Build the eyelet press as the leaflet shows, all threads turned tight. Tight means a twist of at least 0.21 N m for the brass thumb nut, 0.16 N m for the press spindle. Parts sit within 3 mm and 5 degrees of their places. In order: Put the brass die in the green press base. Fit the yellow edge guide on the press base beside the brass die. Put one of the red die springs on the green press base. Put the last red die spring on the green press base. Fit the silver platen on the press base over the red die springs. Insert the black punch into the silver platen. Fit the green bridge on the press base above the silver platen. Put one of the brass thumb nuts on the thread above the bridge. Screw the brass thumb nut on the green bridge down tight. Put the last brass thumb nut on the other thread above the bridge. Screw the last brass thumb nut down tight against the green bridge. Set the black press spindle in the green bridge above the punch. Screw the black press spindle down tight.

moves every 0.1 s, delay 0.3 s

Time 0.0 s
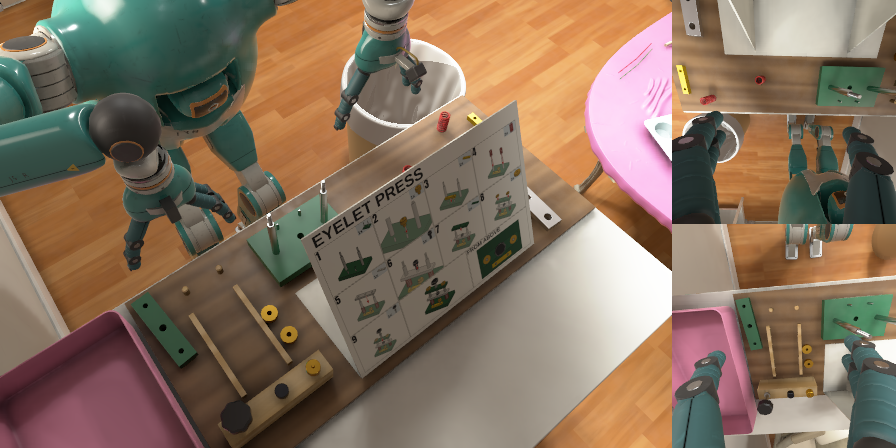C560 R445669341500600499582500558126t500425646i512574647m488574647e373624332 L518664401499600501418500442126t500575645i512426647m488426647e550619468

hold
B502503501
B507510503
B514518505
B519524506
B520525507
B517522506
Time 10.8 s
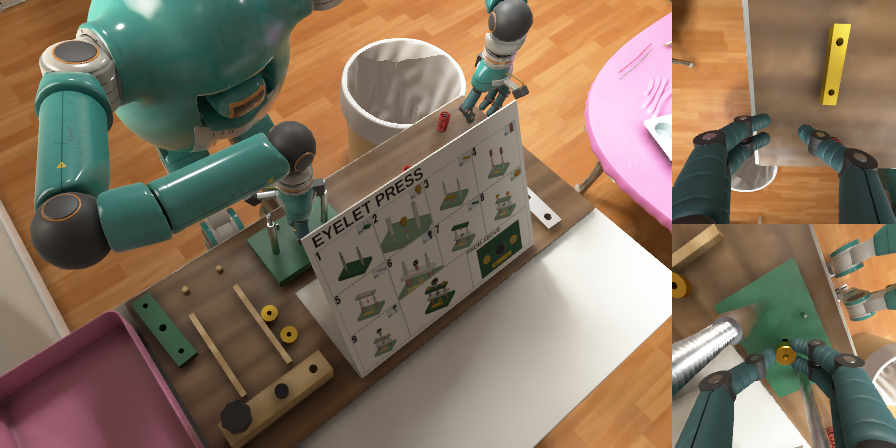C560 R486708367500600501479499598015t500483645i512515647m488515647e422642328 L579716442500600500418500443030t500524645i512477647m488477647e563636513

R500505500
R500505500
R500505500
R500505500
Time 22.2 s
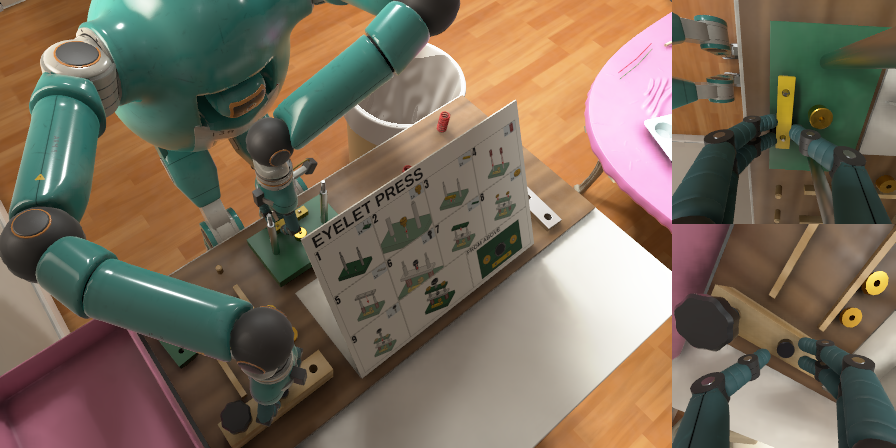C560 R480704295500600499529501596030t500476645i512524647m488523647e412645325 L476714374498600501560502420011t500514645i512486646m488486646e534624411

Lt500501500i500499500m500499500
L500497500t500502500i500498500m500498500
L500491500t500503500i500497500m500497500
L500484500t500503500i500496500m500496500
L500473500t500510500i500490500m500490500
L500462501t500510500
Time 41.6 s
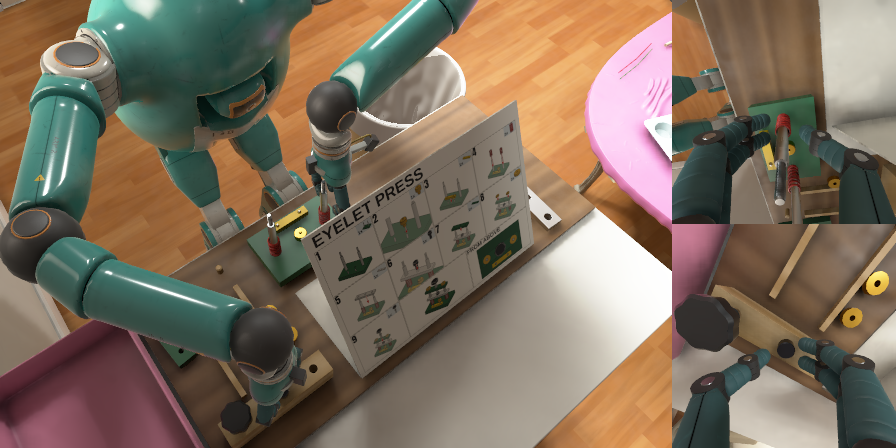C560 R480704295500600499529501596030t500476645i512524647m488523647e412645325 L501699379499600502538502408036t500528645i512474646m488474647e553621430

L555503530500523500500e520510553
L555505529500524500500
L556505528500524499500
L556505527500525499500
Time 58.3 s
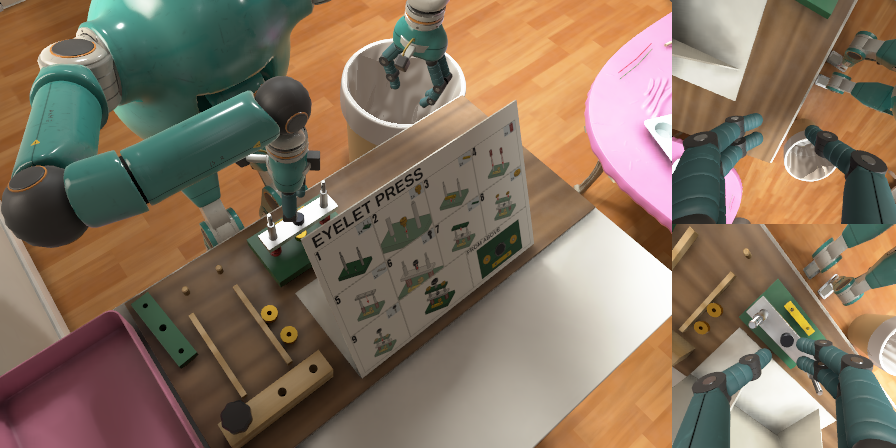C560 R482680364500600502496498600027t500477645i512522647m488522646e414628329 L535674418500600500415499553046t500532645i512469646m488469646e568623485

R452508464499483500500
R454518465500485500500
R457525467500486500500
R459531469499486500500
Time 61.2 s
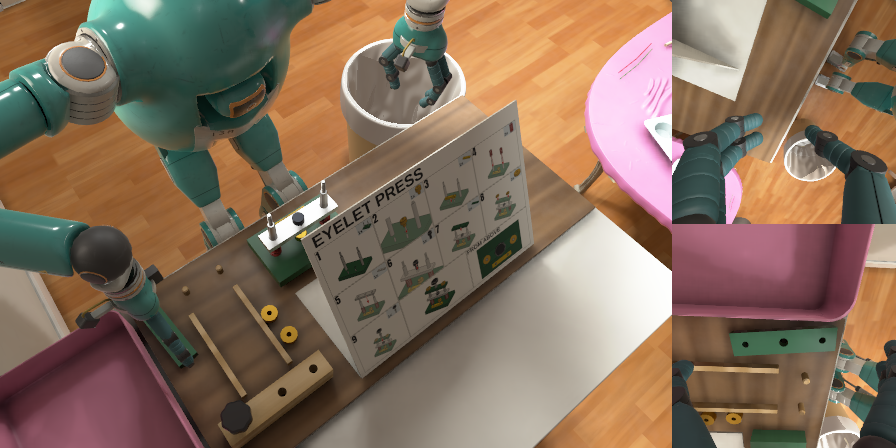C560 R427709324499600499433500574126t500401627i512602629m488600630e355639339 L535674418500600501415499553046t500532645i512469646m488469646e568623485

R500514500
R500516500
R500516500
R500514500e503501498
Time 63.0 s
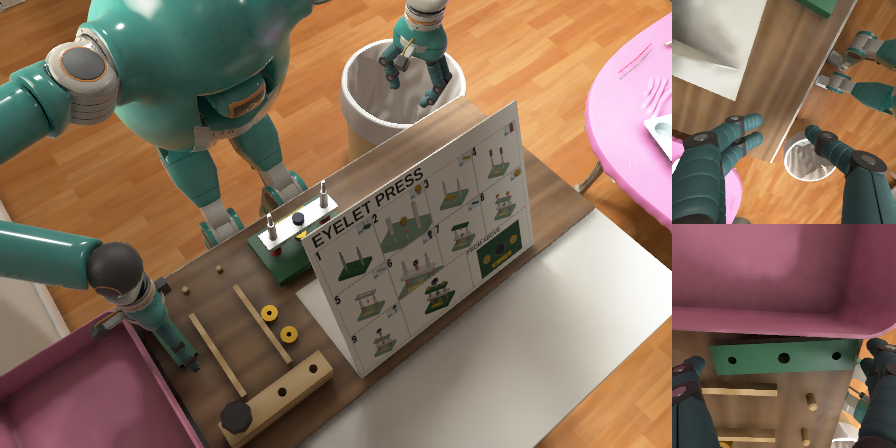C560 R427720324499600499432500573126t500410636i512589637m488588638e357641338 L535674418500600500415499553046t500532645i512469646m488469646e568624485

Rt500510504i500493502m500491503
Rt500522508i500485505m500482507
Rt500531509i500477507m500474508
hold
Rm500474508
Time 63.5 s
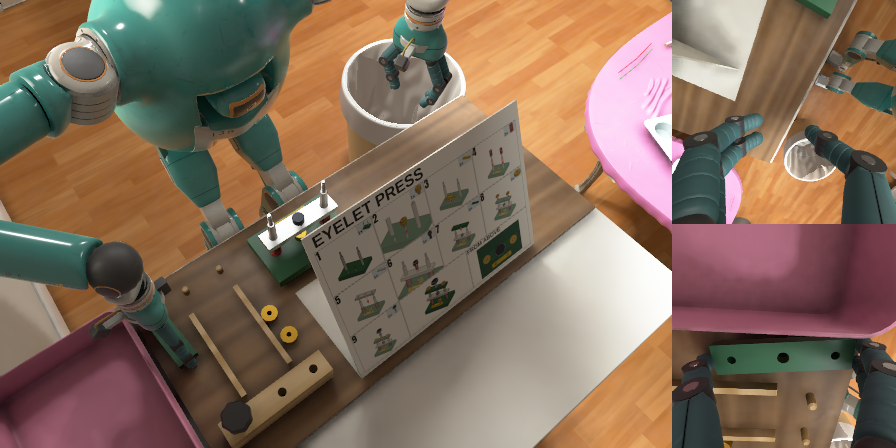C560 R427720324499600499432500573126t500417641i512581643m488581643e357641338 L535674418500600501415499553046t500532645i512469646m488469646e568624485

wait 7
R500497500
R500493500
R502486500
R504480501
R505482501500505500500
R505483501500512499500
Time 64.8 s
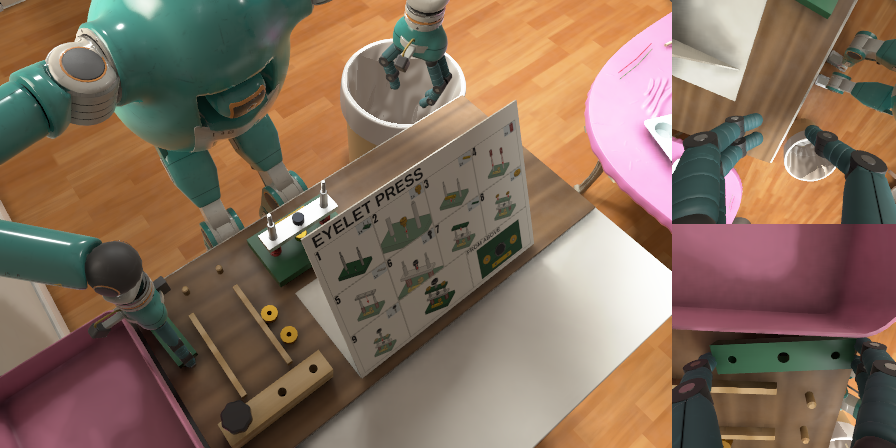C560 R427719324499600499432500573126t500418642i512580643m488580643e357641338 L535674418500600501415499553046t500532645i512469646m488469646e568624485

R507484502500515499500
R509483503500517500500
R510483503500517500500
R511482503500517500500
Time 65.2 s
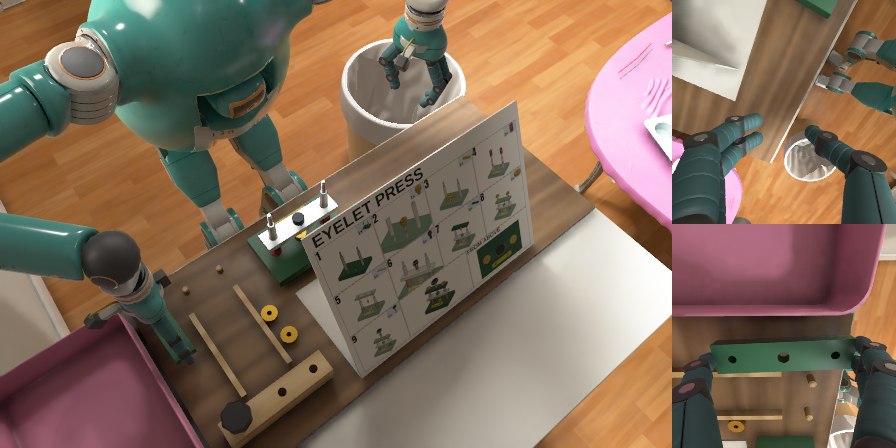C560 R429711325500600499441501581126t500418642i512580643m488580643e357639338 L535674418500600501415499553046t500532645i512469646m488469646e568624485

R510484503500517500500
R510485503500517500500
R510487503500517500500
R511489503500517500500
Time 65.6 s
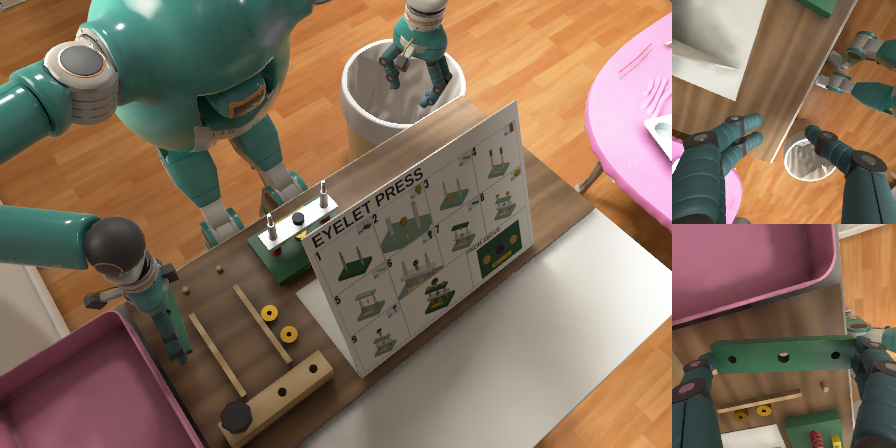C560 R433705326500600499461501592126t500418642i512580643m488580643e360639337 L535674418500600501415499553046t500532645i512469646m488469646e568624485

R510491503500517500500
R510491503500517500500
R511493504500517500500e510496496
R510496504500516500500
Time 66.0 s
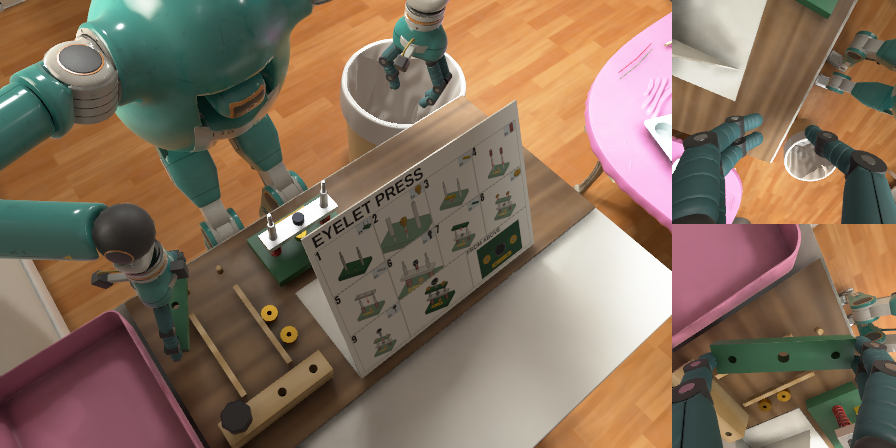C560 R438700327500600499487501599126t500418642i512580643m488580643e364639335 L535674418500600501415499553046t500532645i512469646m488469646e568624485

R510498503500516500500
R509499503500517500500
R508501502500517499500
R507504502500517499500
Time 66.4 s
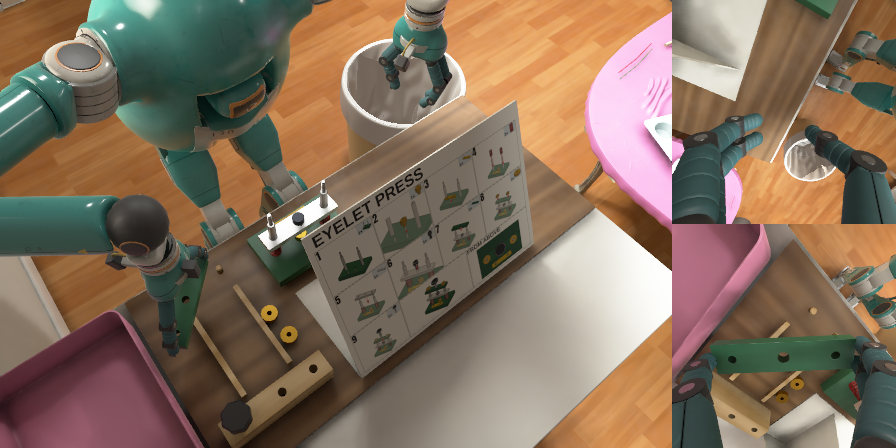C560 R442697328500600499513501599126t500418642i512580643m488580643e368638333 L535674418500600501415499553046t500532645i512469646m488469646e568623485

R506507502500517500500
R505509502500517500500
R505512502500517500500
R504516502500517500500
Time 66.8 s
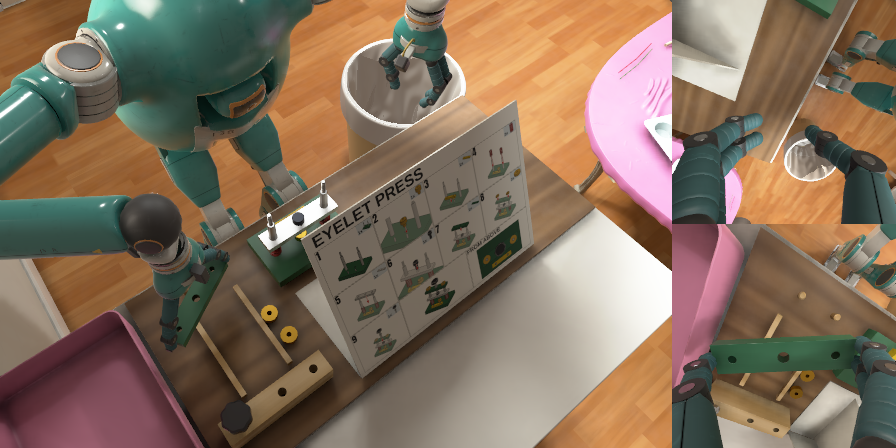C560 R446699329501600499541501591126t500418642i512580643m488580643e372639331 L535674418500600501415499553046t500532645i512469646m488469646e568623485

R503518501500516500500
R502518501500515500500i500479507m500473508
R501517500500513500500
R501514500500511500500
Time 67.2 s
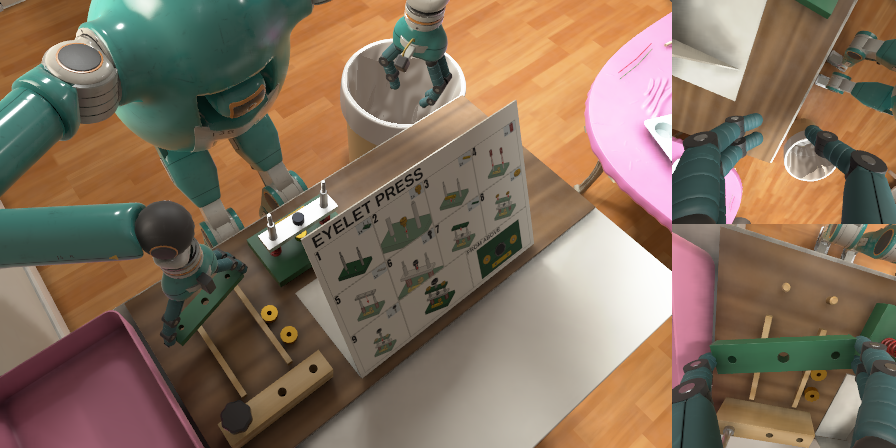C560 R448705330500600499561501579126t500418642i512580643m488580643e374641329 L535674418500600501415499553046t500532645i512469646m488469646e568623485

R500511500500509500500
R500507501500506499500e502500500
Re500497501
hold
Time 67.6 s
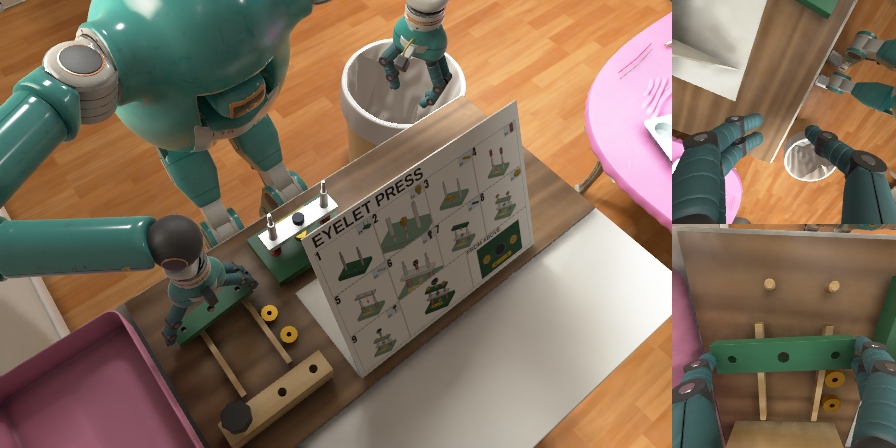C560 R449713330500600499576501565126t500418642i512580643m488580643e375644328 L535674418500600501415499553046t500532645i512469646m488469646e568623485

R500499500500500500500
R500497500
hold
R500500500500501501500
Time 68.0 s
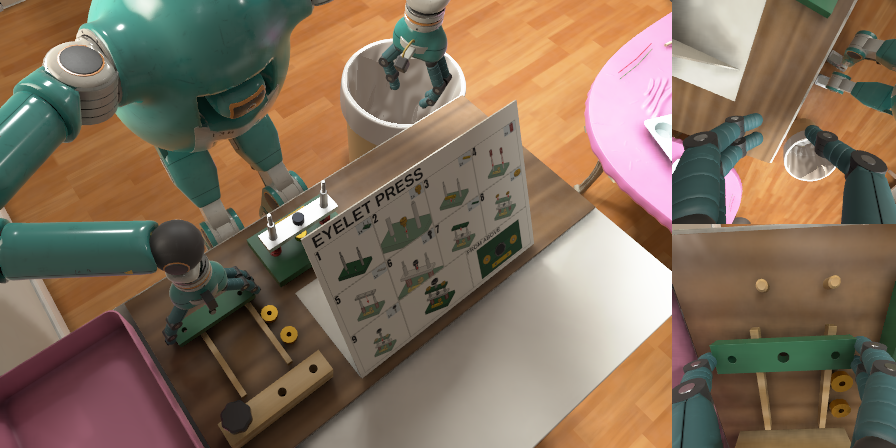C560 R449715330501600499579500561126t500418642i512580643m488580643e375644328 L535674418500600501415499553046t500532645i512469646m488469646e568624485

R500502500
R500502500
R500502500
R500501500
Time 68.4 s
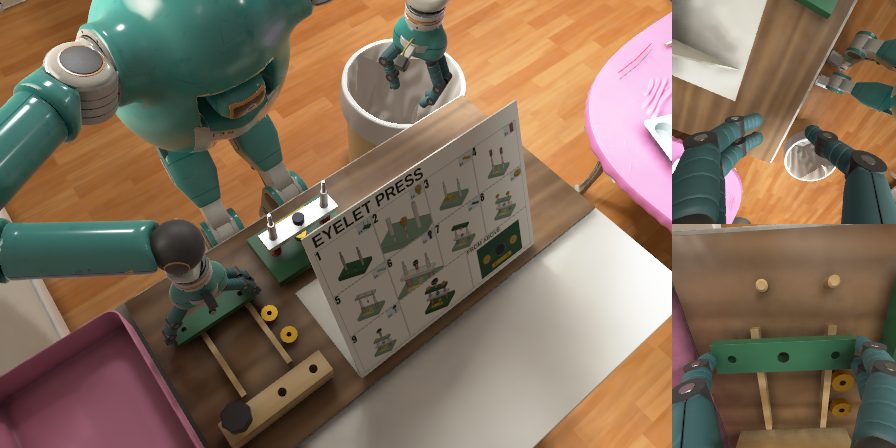C560 R449716330500600499580501560126t500418642i512580643m488580643e375644328 L535674418500600501415499553046t500532645i512469646m488469646e568624485

R500501500
hold
hold
R500499500
hold
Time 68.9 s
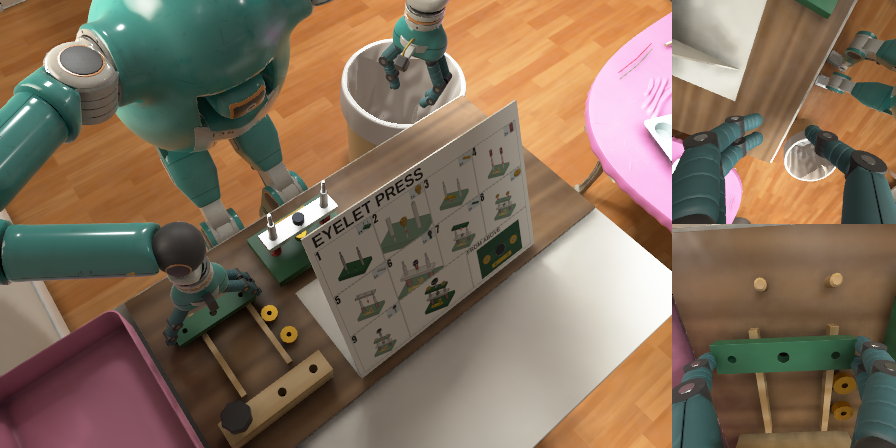C560 R449717330500600499580500560126t500418642i512580643m488580643e376645328 L535674418500600501415499553046t500532645i512469646m488469646e568624485

R500499500
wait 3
R499500500t500515506i500490504m500487505
R499499500t500499500i500500501m500500501
Rt500499499i500501499m500501499
R500498500t500498498i500502498m500502498
R500495500t500497497i500503497m500503497
R500491500t500492494i500508494m500508494
R500485500t500488491i500513492m500512492
R500480500t500491493i500509494
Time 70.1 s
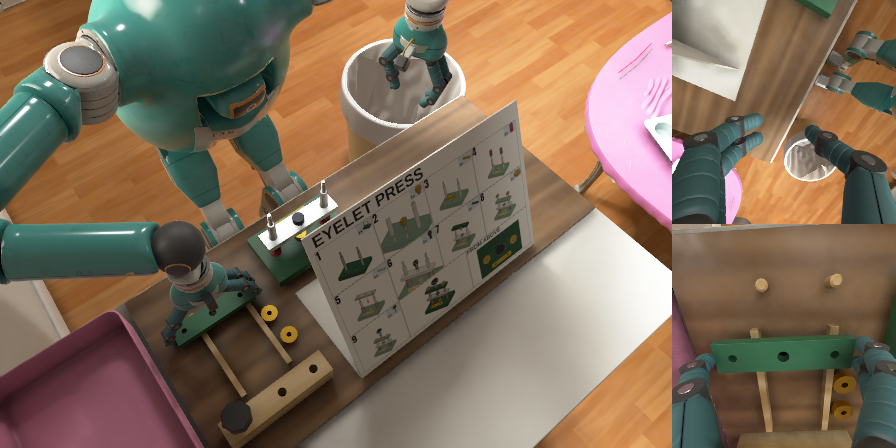C560 R449716330500600499580501560126t500416640i512582641m488582642e375645328 L535674418500600501415499553046t500532645i512469646m488469646e568624485

R501480501t500495496m500506496
R500484500t500499499
R500490500
hold
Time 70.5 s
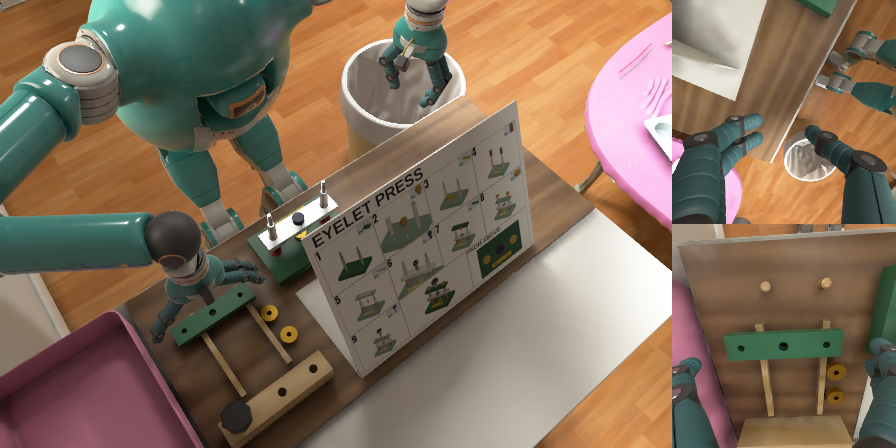C560 R449708330500600499580501560126t500405631i512593634m488594634e375642329 L535674418500600501415499553046t500532645i512469646m488469646e568624485

R500500500
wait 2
Rt500503503i500498502m500497502
Rt500509508i500491507m500491507
Rt500516512i500485511m500484511
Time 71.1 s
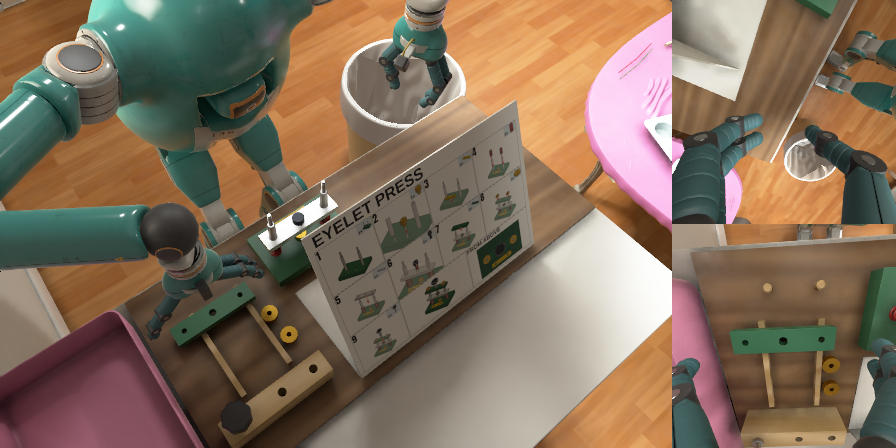C560 R449705330500600499580501560126t500405631i512594634m488594634e375641329 L535674418500600501415499553046t500532645i512469646m488469646e568624485

Rt500517511i500483511m500483511
Ri500487507m500487507
hold
hold
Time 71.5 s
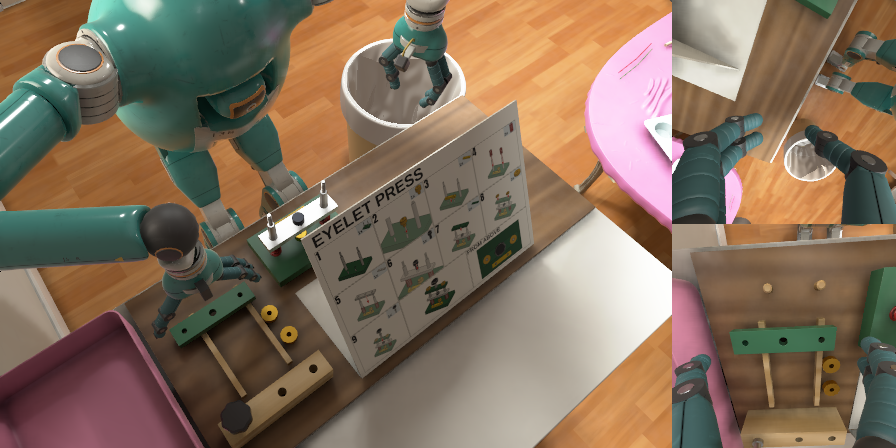C560 R449705330500600499580501560126t500416640i512584641m488584641e375641329 L535674418500600501415499553046t500532645i512469646m488469646e568624485

Rm500499501
R500499500t500505500i500495500m500494500
R500493500t500512500i500487500m500487500
R500486500t500512500i500487500m500488500
R500482500500495500500t500510500i500488500m500488500
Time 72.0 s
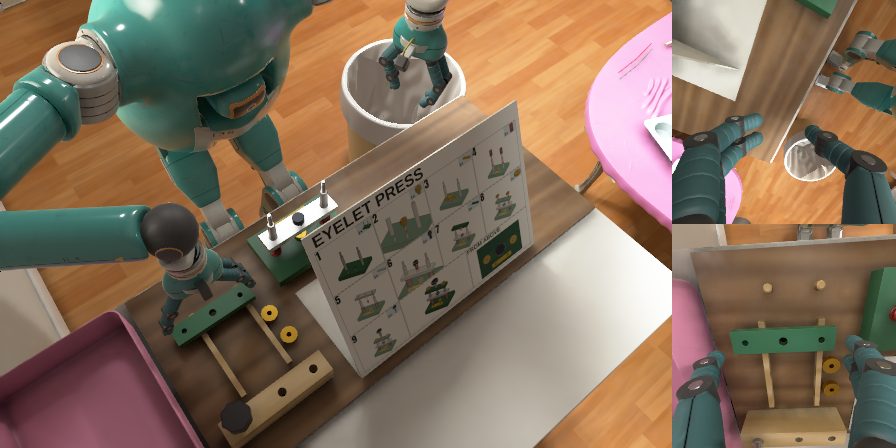C560 R449705330500600499580501560126t500425645i512574646m488574646e375641329 L535674418500600501415499553046t500532645i512469646m488469646e568624485

R500481500500489501500t500507500i500488500m500488500
R500483500500483501500t500506500i500488500m500488500
R500485500500480500500t500505500i500488500m500488500
R500486499500479500500t500506500i500488500m500488500
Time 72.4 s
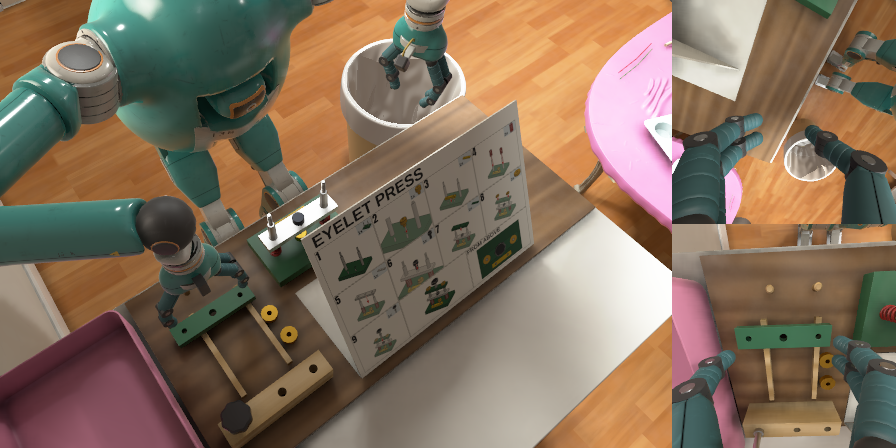C560 R449700330500600499578501562106t500438646i512560647m488561647e374640330 L535674418500600501415499553046t500532645i512469646m488469646e568624485

R499486500500478500500t500508500i500488500m500488500e499493502
R500487500500478500500t500509500i500488500m500488500
R500490500500478500500t500509500i500495500m500495500
R500493500500478500500t500509500i500495500m500495500
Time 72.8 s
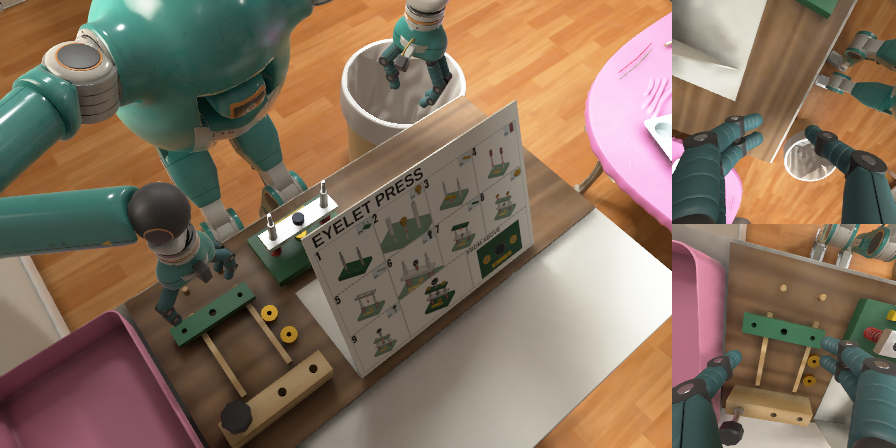C560 R449693330500600499558501582084t500445646i512546647m488546647e375638330 L535674418500600501415499553046t500532645i512469646m488469646e568624485

R499494500500479500500t500509500i500496500m500496500
R499496500500479500500t500509500
R500500500500478500500t500502500i500497500m500497500
R500505500500478500500t500511498i500490498m500490498
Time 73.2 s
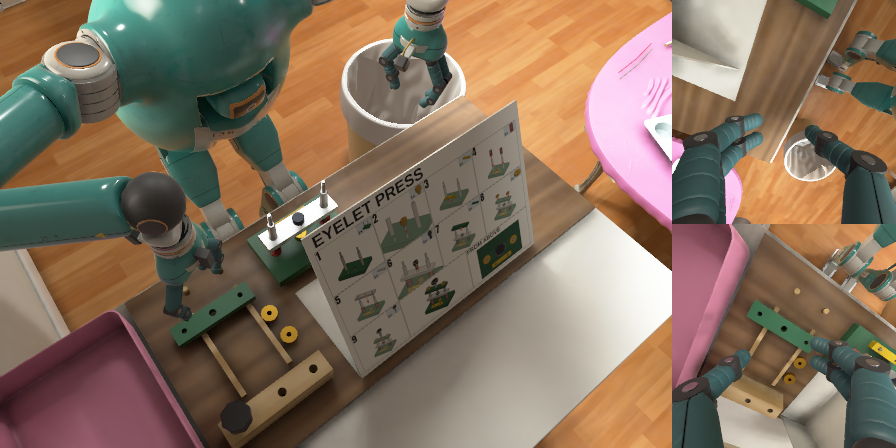C560 R448688330500600499523501597062t500456646i512536647m488536647e374637330 L535674418500600501415499553046t500532645i512469646m488469646e568624485

R500510500500479500500t500502500i500499500m500499500
R500516500500479500500t500510498i500495499m500494499
R500521500500479500500t500499501i500505501m500505501
R500525500500481500500t500499500e499506499
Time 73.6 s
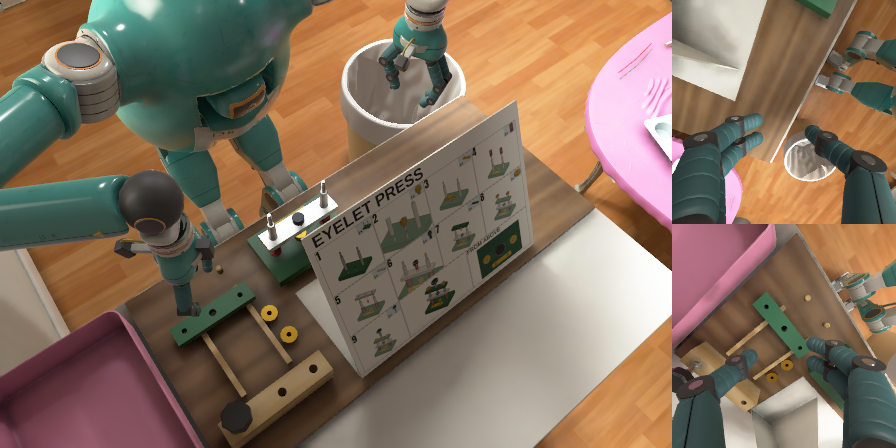C560 R448689330500600499490501599046t500466645i512529646m488529646e374638330 L535674418500600501415499553046t500532645i512469646m488469646e568624485

R500527500500483500500e500505499
R500528500500485500500m500502500
R500528500499486500500
R500525500499488500500
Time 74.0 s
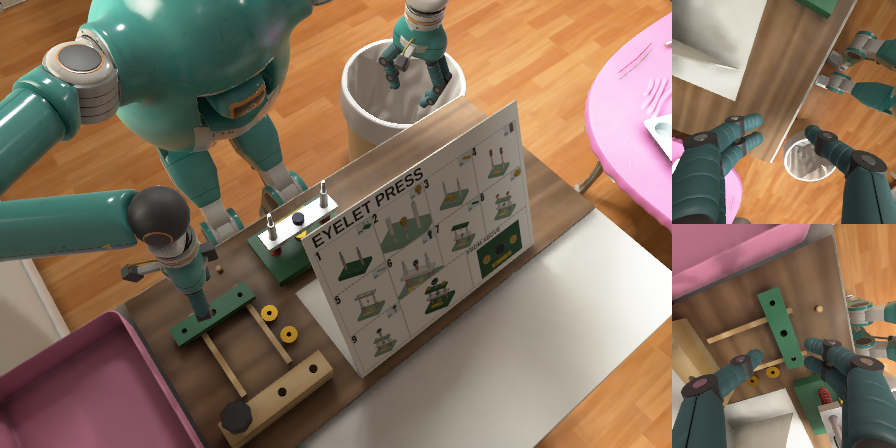C560 R448697330500600499464501593047t500467645i512531646m488531646e374640330 L535674418500600501415499553046t500532645i512469646m488469646e568624485

R500520500500491500500
R500511500500495500500
hold
R500500500
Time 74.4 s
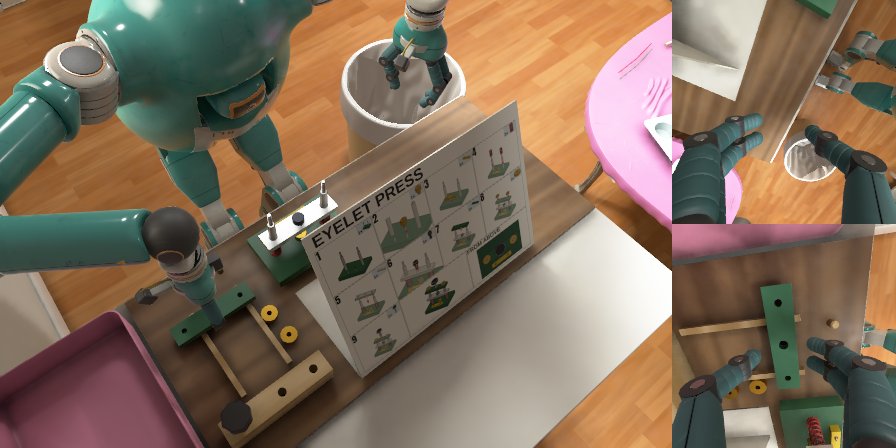C560 R448709330500600498444501583050t500466645i512533647m488533647e374644329 L535674418500600501415499553046t500532645i512469646m488469646e568624485

hold
R500501500500500499500t500503500i500497500m500497500
R500504500t500505499i500496499m500496499
R500508500499500499500t500503500i500497500m500497500
R500509500t500506499i500495499m500495499
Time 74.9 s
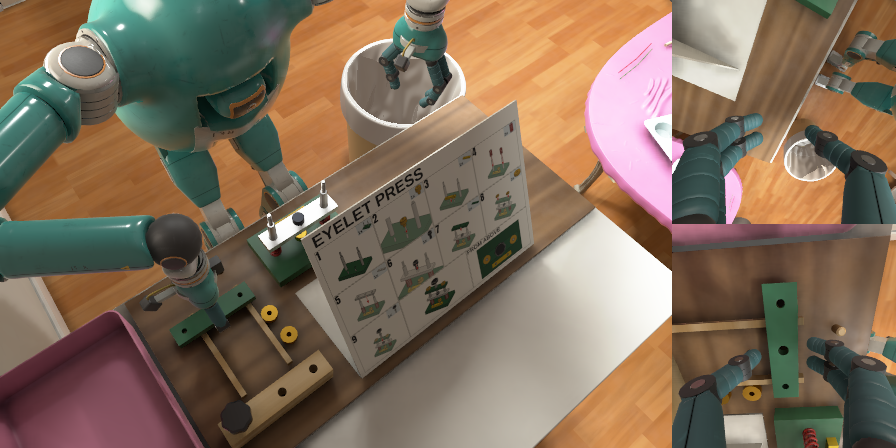C560 R448712330500600498441501581050t500466645i512533647m488533647e374645329 L535674418500600501415499553046t500532645i512469646m488469646e568624485

R500507500t500500501i500500501m500500501
Ri500501500
hold
Ri500501500
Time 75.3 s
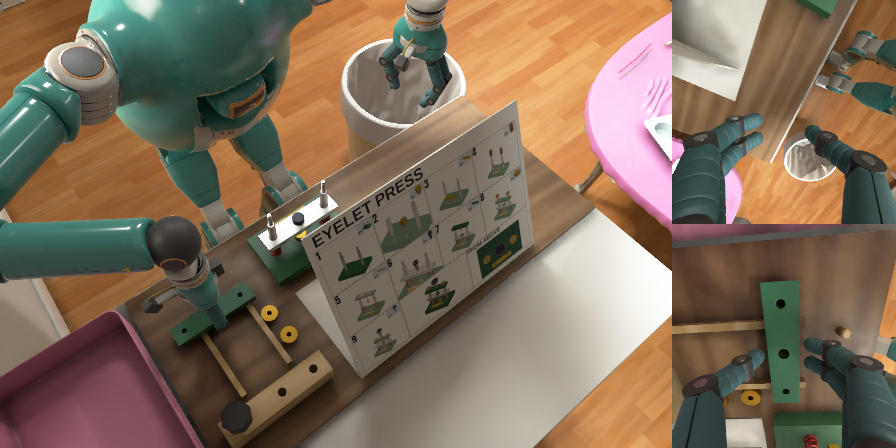C560 R448715330501600497441503580042t500470645i512529646m488529646e374646329 L535674418500600501415499553046t500532645i512469646m488469646e568624485

Rt500499500
Rt500505500i500496500m500495500
Ri500495500m500494500
Rt500505500m500494500
Rt500506500i500495500m500494500
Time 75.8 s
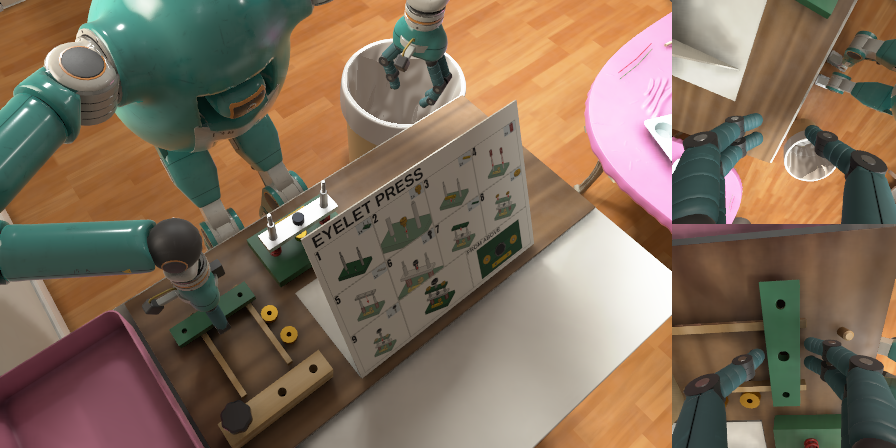C560 R448716330501600497441503580043t500469646i512530646m488530647e374647329 L535674418500600501415499553046t500532645i512469646m488469646e568624485

Rt500500499i500495500m500494499
Ri500495500m500499499
Rt500511496i500494498m500492497
Rt500522493i500487496m500485495
Rt500530488i500482493m500479493
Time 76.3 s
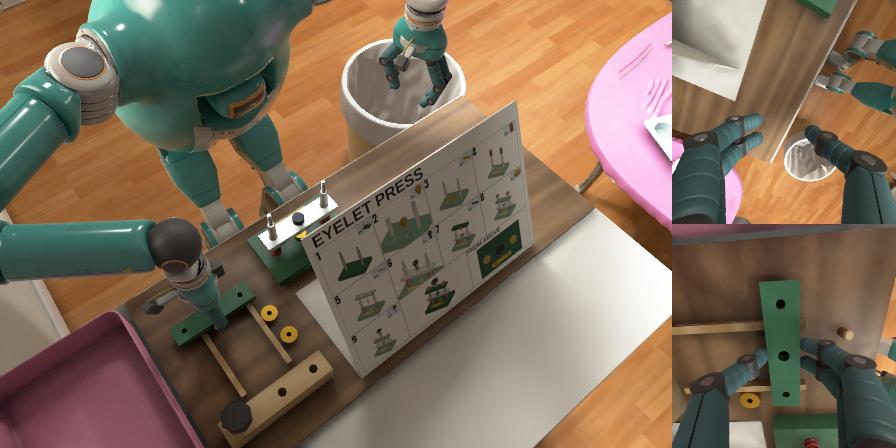C560 R448716330501600497441503580034t500473645i512523647m488524647e374647329 L535674418500600500415499553046t500532645i512469646m488469646e568624485

Ri500481493
R500499500t500527489
R500494500m500479493
R500487500
R501475500
R501462502
